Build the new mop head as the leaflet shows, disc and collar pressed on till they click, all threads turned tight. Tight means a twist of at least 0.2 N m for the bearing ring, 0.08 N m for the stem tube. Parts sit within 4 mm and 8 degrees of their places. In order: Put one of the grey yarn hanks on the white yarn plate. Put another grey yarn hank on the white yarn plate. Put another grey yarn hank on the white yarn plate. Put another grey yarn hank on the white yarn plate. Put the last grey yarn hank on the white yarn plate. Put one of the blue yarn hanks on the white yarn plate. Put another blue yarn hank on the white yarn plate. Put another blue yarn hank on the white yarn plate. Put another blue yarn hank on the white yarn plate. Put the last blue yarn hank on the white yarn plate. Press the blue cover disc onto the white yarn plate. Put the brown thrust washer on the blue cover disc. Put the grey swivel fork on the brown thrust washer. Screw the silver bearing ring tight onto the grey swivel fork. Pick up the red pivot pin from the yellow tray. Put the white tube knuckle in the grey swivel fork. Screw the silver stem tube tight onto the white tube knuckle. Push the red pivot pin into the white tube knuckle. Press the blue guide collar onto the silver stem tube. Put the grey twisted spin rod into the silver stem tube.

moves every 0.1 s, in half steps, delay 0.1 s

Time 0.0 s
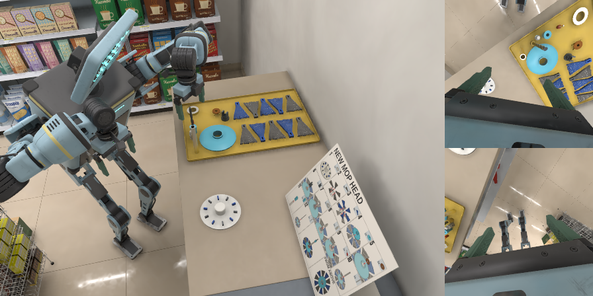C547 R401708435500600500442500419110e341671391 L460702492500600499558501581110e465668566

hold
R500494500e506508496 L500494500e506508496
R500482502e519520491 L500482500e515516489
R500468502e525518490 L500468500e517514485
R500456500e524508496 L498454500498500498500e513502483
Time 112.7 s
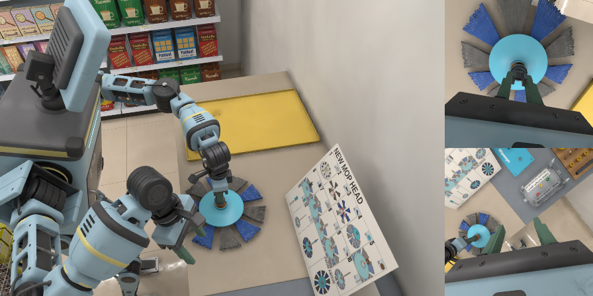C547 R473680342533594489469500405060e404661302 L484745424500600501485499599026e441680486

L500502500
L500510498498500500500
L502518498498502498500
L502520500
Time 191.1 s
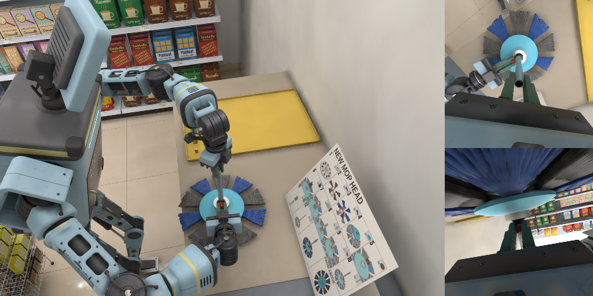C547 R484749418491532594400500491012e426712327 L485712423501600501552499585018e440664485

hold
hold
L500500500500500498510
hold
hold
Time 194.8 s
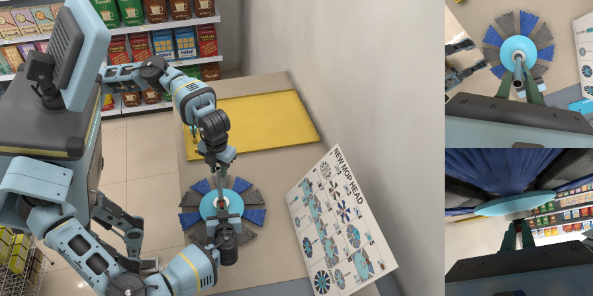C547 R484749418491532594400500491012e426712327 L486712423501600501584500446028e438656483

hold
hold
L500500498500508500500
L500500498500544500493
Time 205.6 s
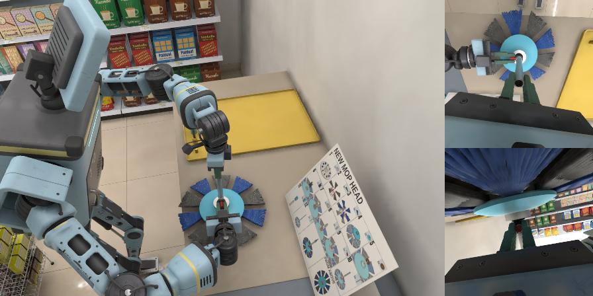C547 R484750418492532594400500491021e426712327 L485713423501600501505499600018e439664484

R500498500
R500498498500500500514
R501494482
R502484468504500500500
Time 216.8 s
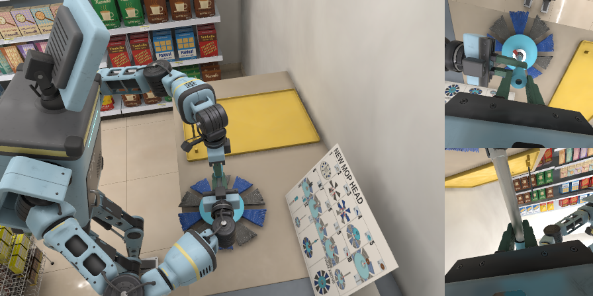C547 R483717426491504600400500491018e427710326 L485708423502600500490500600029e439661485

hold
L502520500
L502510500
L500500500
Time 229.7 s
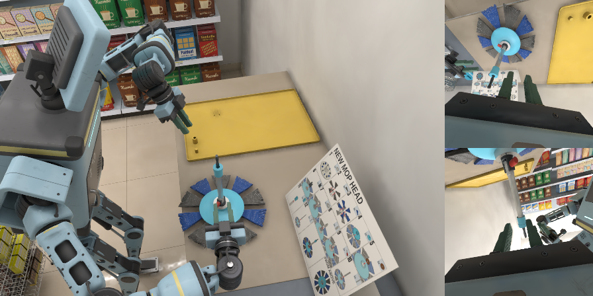C547 R486717396491503600400500491030e419706316 L462687449542590490525499597024e432648531

hold
hold
hold
hold
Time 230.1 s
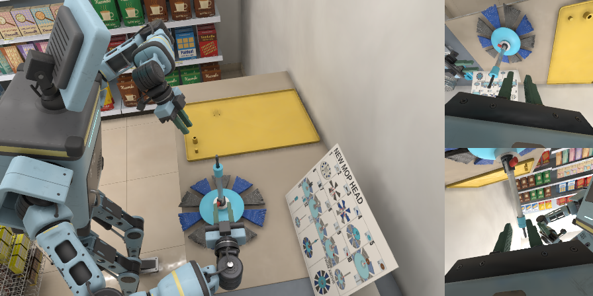C547 R486717396491503600400500491030e419706316 L462687449542590490525499597024e432648531

hold
hold
hold
hold
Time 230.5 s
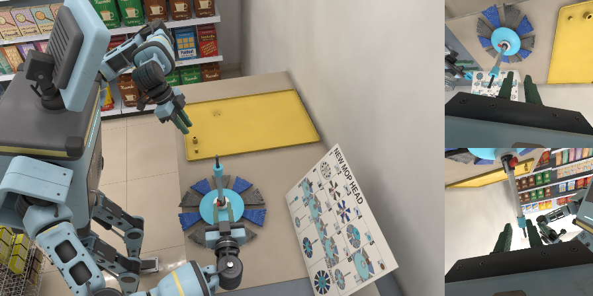C547 R486717396491503600400500491030e419706316 L462687449542590490525499597024e432648531

done
